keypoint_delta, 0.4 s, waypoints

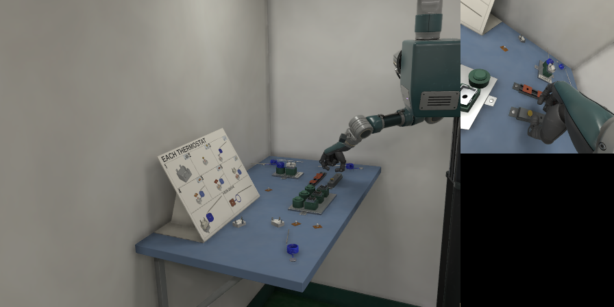R 385 583 1754, -2 100 0, -74 -2 67, 14, tips 17 27 106, 18 67 108, 7 44 74, -10 40 66, -21 39 60. Base. Camera 642, -1 27 96, 100 5 0

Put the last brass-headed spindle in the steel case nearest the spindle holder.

R500537507503500496496500502t499499500m500500500r500500500l500501499 B500500500
